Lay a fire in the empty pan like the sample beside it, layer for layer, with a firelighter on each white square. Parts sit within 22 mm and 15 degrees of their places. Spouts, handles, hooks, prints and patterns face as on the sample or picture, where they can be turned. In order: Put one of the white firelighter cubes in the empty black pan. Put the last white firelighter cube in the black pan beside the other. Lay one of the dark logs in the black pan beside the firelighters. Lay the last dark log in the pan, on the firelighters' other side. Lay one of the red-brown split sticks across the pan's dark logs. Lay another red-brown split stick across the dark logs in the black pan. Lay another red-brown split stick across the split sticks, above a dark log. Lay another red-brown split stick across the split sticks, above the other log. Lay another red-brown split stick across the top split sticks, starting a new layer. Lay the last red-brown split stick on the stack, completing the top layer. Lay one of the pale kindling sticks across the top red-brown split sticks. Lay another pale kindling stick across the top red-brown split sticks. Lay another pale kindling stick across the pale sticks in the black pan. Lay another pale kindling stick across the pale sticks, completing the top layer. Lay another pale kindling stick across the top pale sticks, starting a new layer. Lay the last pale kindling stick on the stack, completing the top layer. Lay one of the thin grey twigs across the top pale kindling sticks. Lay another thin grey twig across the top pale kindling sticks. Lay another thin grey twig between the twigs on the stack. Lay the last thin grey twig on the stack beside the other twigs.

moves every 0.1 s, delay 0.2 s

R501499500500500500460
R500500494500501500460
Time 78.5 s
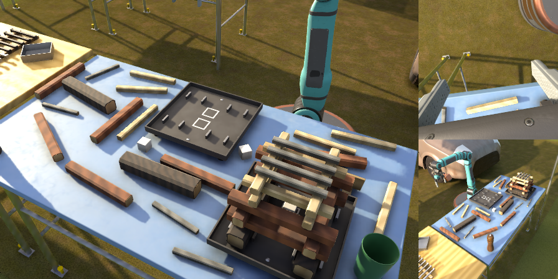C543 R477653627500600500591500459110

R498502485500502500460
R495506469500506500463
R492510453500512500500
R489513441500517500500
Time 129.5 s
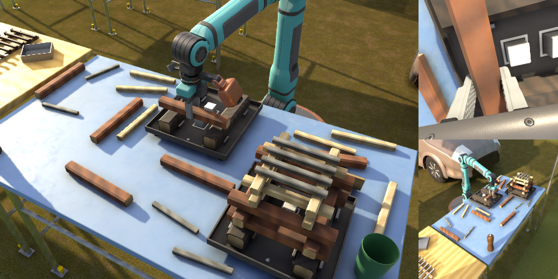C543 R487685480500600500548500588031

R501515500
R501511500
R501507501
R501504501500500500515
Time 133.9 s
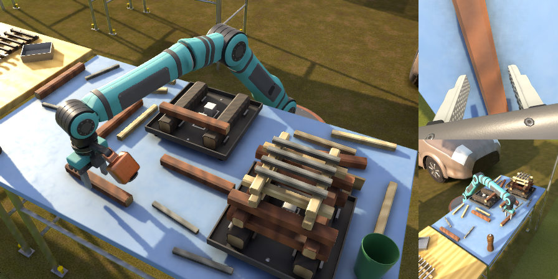C543 R416707427500600500555500583052

R501502500
hold
R502499501500500500460
R502498501500500500460
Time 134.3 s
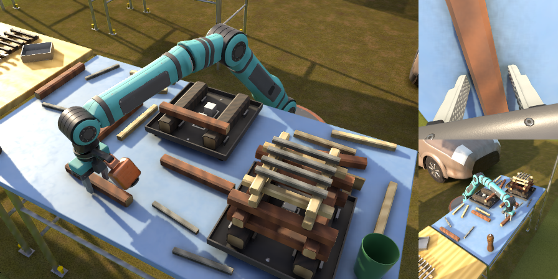C543 R416711427499600500555500583052

R502498501500500500460
R501498500500500500468
R501497500
R502488502
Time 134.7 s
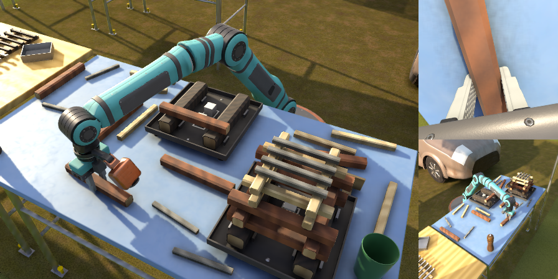C543 R416711427500600500555500583031

R506478505
R516466515
R527460526500499500500
R538460537
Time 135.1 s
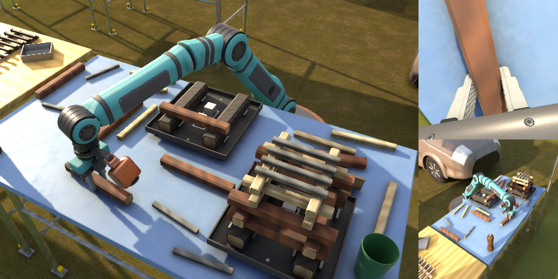C543 R416708427500600500555500583031

R544463543500498500500
R547469545
R547472546
R548474547500499500500
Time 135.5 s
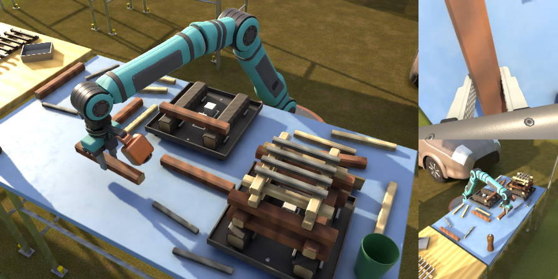C543 R427696438500600500554500584031

R548474547
R549475548500499499500
R549476548500499499500
R549478548
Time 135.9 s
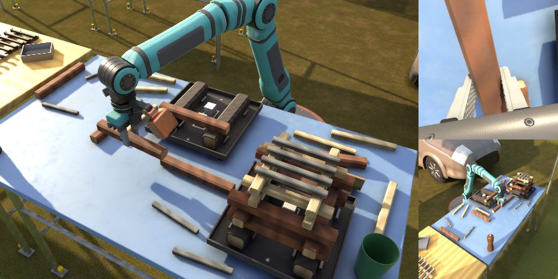C543 R442687453499600500553501585031

R550478548500499500500
R550479548501498500500
R550480548
R550481548
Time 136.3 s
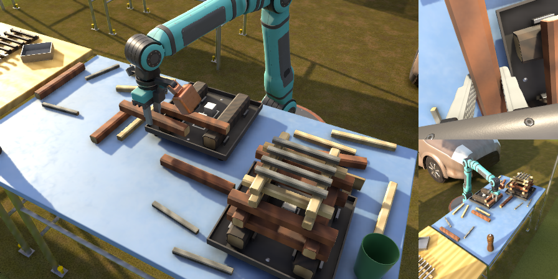C543 R459680470500600499552501585031

R550482548500499500500
R550483549
R550485549500499500500
R550488550500499499500
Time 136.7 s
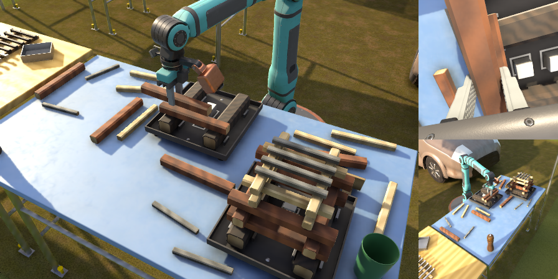C543 R475674486499600500551501586031

R551492550
R550500549500499499500
R548509546501499500500
R538525538501498500500
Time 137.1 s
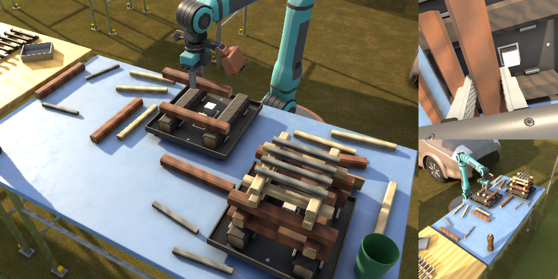C543 R492670503500600499549501587031

R528536527
R515538516
R507531508
R503518503
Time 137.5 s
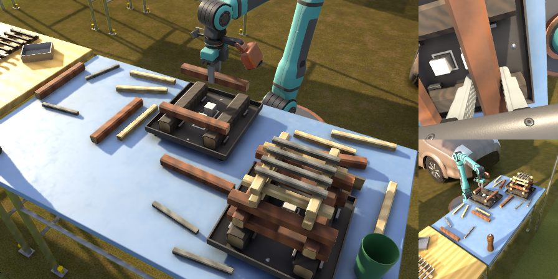C543 R506677516499600500548500588031

hold
hold
hold
R501506502
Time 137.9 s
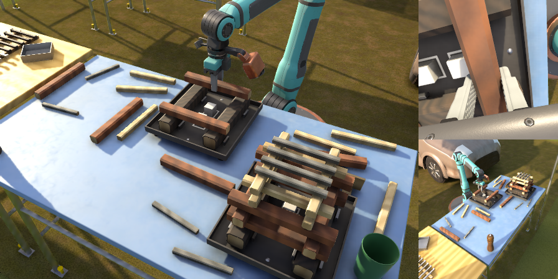C543 R508685518500600500548500588031

R501512502
R501514502
R501511502
R500507501
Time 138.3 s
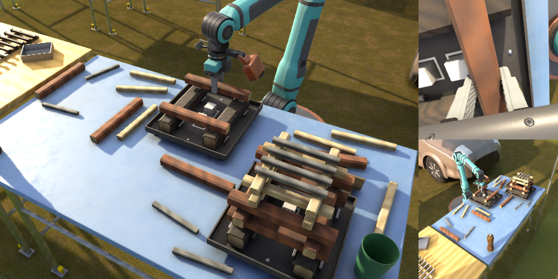C543 R508688518500600500548500588031

R500505501500500500515
hold
hold
R501499501
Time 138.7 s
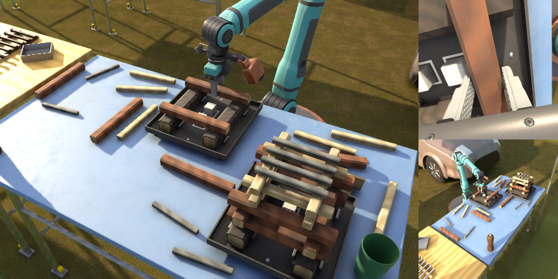C543 R508691518500600500548500588046

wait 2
R501489501
R500478501
R498466501
R493462503499501500500
R478468507500504500500
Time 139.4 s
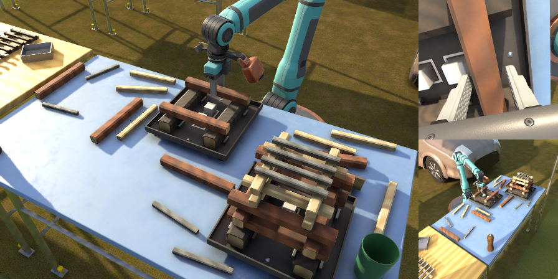C543 R508688518500600500548500588046

R461478513500509500500
R445490517500514500500
R437497520500517500506
R434501522500518501500
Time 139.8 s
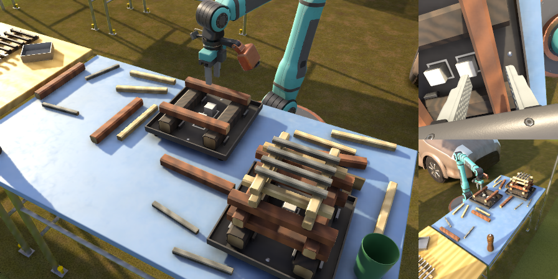C543 R502678520500600500551500586046

R433503523501519501500
R433504523501519501500
R432505522500519501500
R432506522500519501500
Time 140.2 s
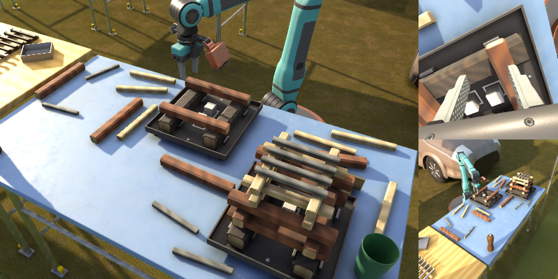C543 R480677527500600499568500574052

R432506522500519501500
R432507522501519501500
R432507522501519501500
R433507522501519501500
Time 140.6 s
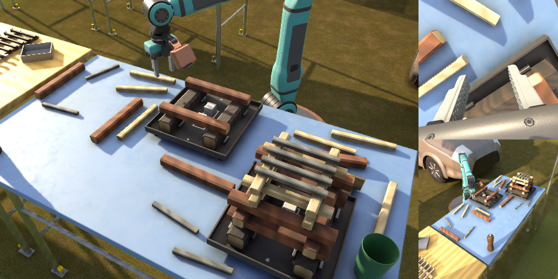C543 R457679534500600499582500557052

R433507521500519501500
R433507521500519501500
R433507521500519501500
R433507522500519501500
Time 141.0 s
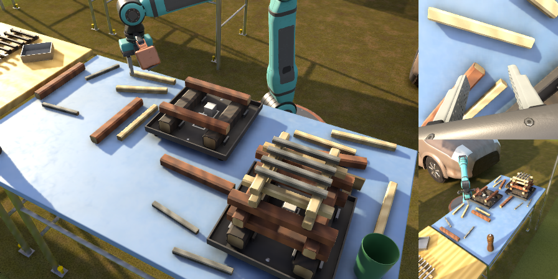C543 R433682541500600500593500537052

R434508521500519501500
R434508522501519501500
R434508521501519501500
R433508521501519501500
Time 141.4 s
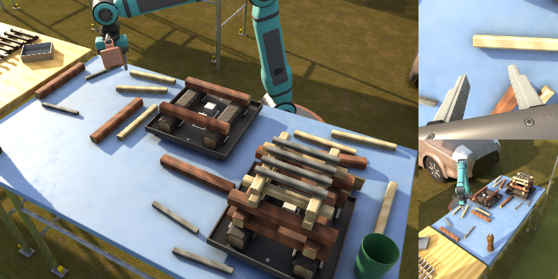C543 R410685548500600499599500515052

R434509521500519501500
R434509521500519501500
R434509521500519500500
R434510521500519500500
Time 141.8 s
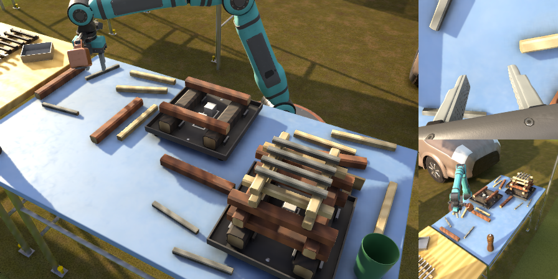C543 R387688555500600500600500492052

R434511521500519501500
R438513520500518501500
R443514519500517501500
R457515514500513501500
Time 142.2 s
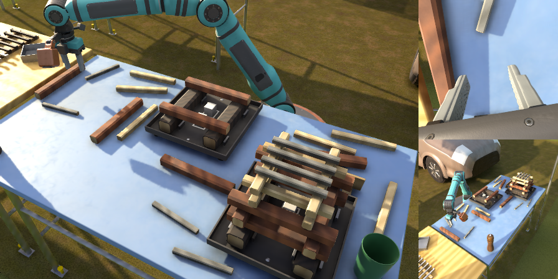C543 R364692562501600500595499470052

R471515510501509501500
R487509505
hold
R500500501500500500500
